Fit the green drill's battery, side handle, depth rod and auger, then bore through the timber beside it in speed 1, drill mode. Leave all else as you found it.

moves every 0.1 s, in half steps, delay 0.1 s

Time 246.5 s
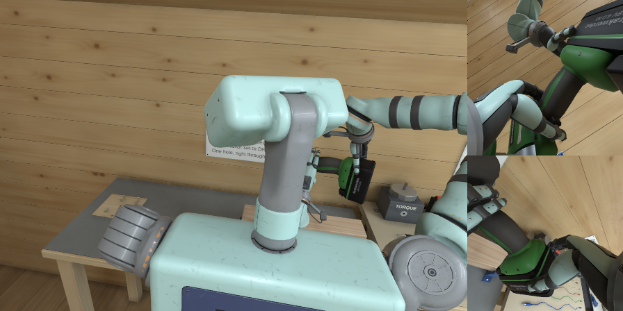C526 R595594436518598489555499584070t512505606i519587604m508587606e622536364 L570602454542490590506599508065t512504605i517426607m504426605e481647401

L499488498t500497501i500496501m500496500
Lt501496501i500496500m500496500
Lt502497501i500493499m500490500
Li500493498m500488500
R498484494t500549489 Lt503495502i501491497
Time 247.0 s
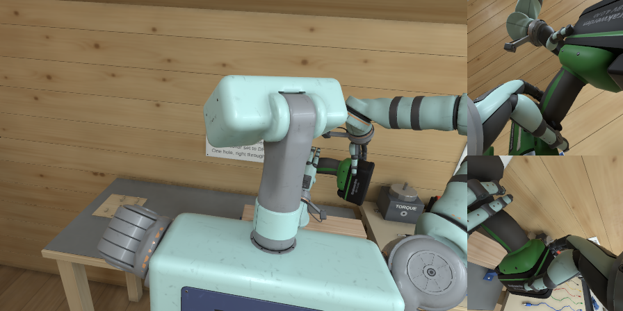C526 R595594435518598488552501585070t517503606i517586604m505585606e623536363 L570601454542490590505600508081t510513602i517420607m504418605e481647401

Lt504494502i501493498m500495500
hold
Lt504492503
Lt504493502i500498499
Lt505492502
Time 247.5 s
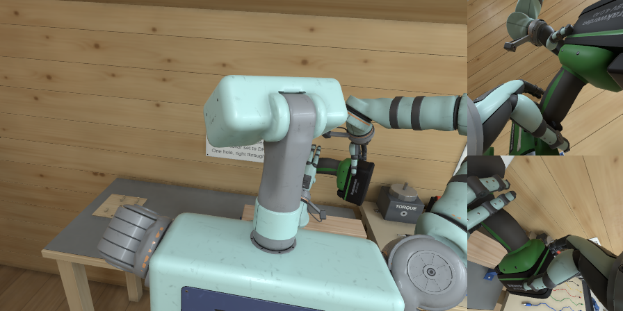C526 R595594435518598488552502585070t519503606i516585604m505585606e623536363 L570602455542490590505600508081t511514602i518412605m504410605e481647401

Lt505491503
hold
Lt504494502
Lt504491502
Lt505490502
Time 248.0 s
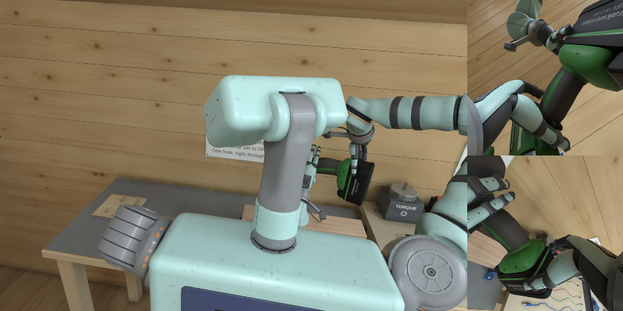C526 R595594435518598488552502585070t519503606i516585604m505585606e623536363 L570602455542490590505600508081t512512602i518415605m504410605e481647401

Lt504492502
Lt504496501
Lt504498500
hold
hold
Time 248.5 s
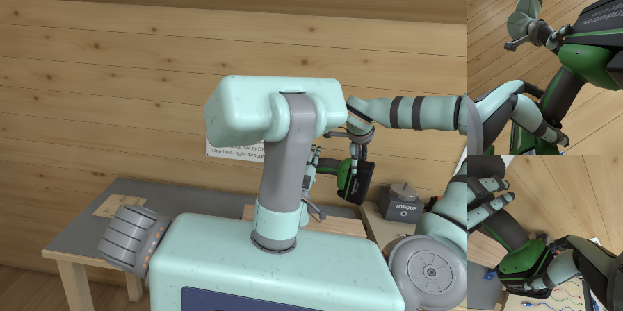C526 R595594435517598488552502585070t518503606i516585604m505585606e623536363 L570602455542490590505600508081t514508603i518415605m504410605e481647401

Lt504498500
hold
Lt503498500
Lt502497501
hold
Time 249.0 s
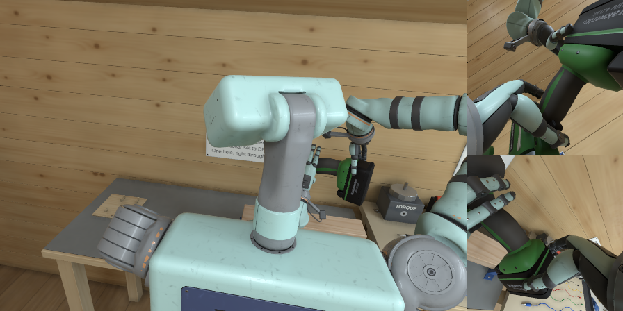C526 R595594435518598488552501586070t518502606i516585604m505585606e623536363 L570602455542490590505600508081t514509602i518414605m504410605e481647401

Lt503497501
Lt503496501
hold
hold
Lt503496501
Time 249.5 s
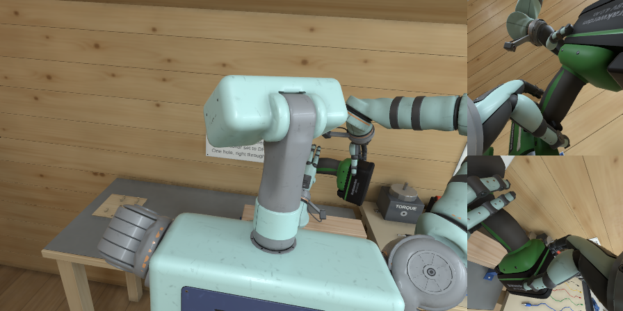C526 R595594435518598488552501586070t518502606i516585604m505585606e623536363 L570602455542490590505600508081t513510602i518414605m504410605e481647401

hold
hold
Lt502496501
hold
hold
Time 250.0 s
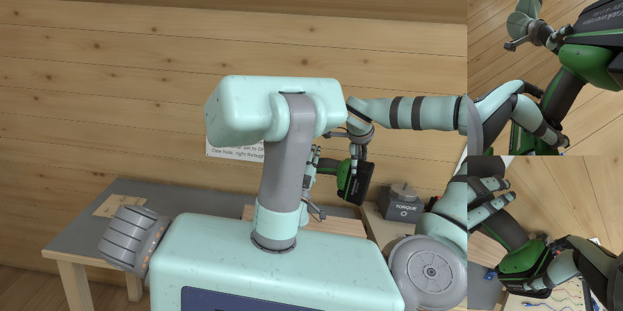C526 R595594435518598488552501586070t518502606i516585604m505585606e623536363 L570602455542490590505600508081t513510602i518414605m504410605e481647401

Li500497499
hold
hold
hold
hold
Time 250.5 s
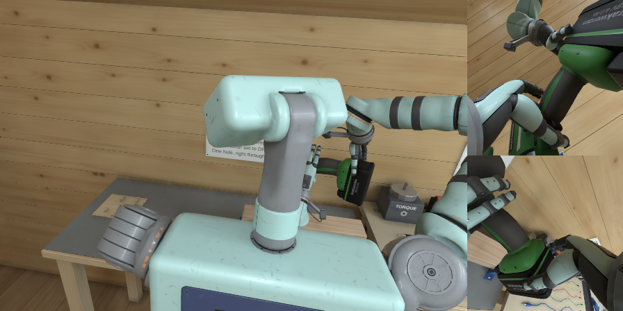C526 R595594435518598488552501586070t518502606i516585604m505585606e623536363 L570602455542490590505600508081t513510602i518412605m504410605e481647401

hold
hold
hold
hold
hold
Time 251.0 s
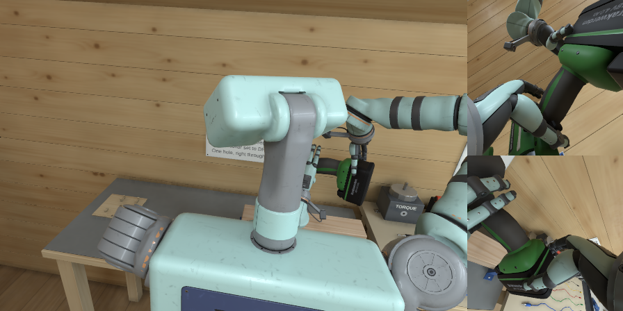C526 R595594435518598488552501586070t518502606i516585604m505585606e623536363 L570602455542490590505600508081t513510602i518412605m504410605e481647401

hold
L504490494500502496500i500501500m500503500
L514492492503506490500
L525494492504510483500t502492503i500503500m500504500
L529494493505512481500t501495503e534476510
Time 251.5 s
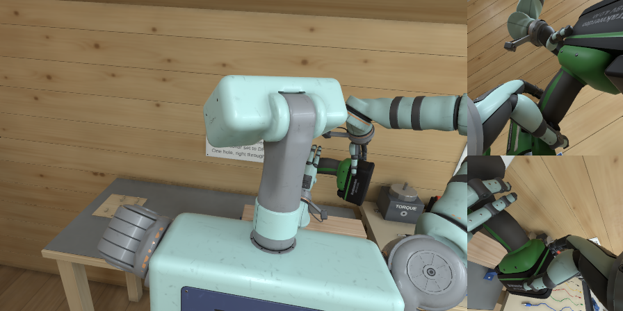C526 R595594435518598488552501586070t518503606i516585604m505585606e623536363 L572602454545488589509599509081t512509602i518416606m504413605e484646401

L527494491506510483500t500493503i500500499m500503500e529472514
L516496491504506488500i500498499e520478512
L508494493501504493500t501493501i500497499m500502500e512486508
Lt502483503i500504501m500505501e508492503
Lt503474502i500512502m500508501
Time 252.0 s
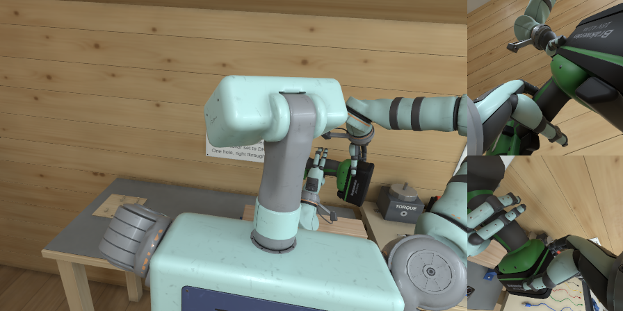C526 R595595435518598488552501586070t519502606i517585604m505584606e623537363 L577602454549480585521597511074t511504605i517418606m504417605e488641404

Lt503476501i500513502m500508501
Lt503471499i500518502m500508500
Lt504456492i500530499m500511499
Lt504456490i500532498m500510498
Lt504458491i500532498m500507499
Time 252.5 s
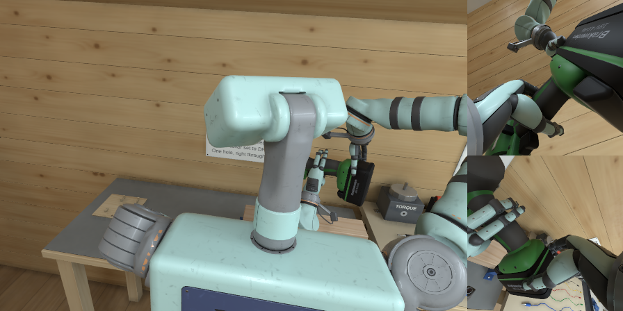C526 R595595435518598488552501586070t519502606i517585604m505584606e623536363 L577602454549479585522597511051t512492606i517425608m504431605e488641403

Li500526498
Lt504462491
hold
R496478495 L498486494i499527498
R496464495 L498474494e500484515
R497452493 L496460495i499524499e498474522
